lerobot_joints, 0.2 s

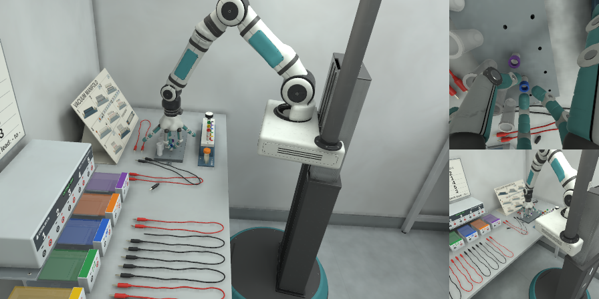R joints 3 43 110 0 27 -123, 550 -28 52, 0 0 -100, -50 87 0, 25, tips 0 -20 146, 113 -37 129, 12 16 146, -12 16 147, -111 -36 131. Torso joints 745. Base. Camera 143 1178 843, 12 -84 -53, -98 -19 9
{"j1.pos": 3.2, "j2.pos": 42.7, "j3.pos": 109.8, "j4.pos": -0.3, "j5.pos": 27.5, "j6.pos": -123.0, "grip.pos": 16, "thumb_x.pos": 0.0, "thumb_y.pos": -20.4, "thumb_z.pos": 146.2, "index_x.pos": 112.7, "index_y.pos": -36.6, "index_z.pos": 129.4, "middle_x.pos": 12.1, "middle_y.pos": 16.2, "middle_z.pos": 146.2, "ring_x.pos": -11.9, "ring_y.pos": 16.4, "ring_z.pos": 146.6, "little_x.pos": -111.1, "little_y.pos": -36.1, "little_z.pos": 130.9, "t1.pos": 744.8, "forward.pos": 0.0, "left.pos": 0.0, "turn_left.pos": 0.0}

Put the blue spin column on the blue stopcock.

{"j1.pos": 3.4, "j2.pos": 42.7, "j3.pos": 110.0, "j4.pos": 0.2, "j5.pos": 27.0, "j6.pos": -123.5, "grip.pos": 15, "thumb_x.pos": 0.0, "thumb_y.pos": -20.2, "thumb_z.pos": 146.4, "index_x.pos": 112.6, "index_y.pos": -36.6, "index_z.pos": 129.4, "middle_x.pos": 11.4, "middle_y.pos": 16.7, "middle_z.pos": 146.3, "ring_x.pos": -11.2, "ring_y.pos": 15.8, "ring_z.pos": 146.0, "little_x.pos": -112.5, "little_y.pos": -36.8, "little_z.pos": 129.5, "t1.pos": 744.8, "forward.pos": 0.1, "left.pos": -0.1, "turn_left.pos": 0.0}
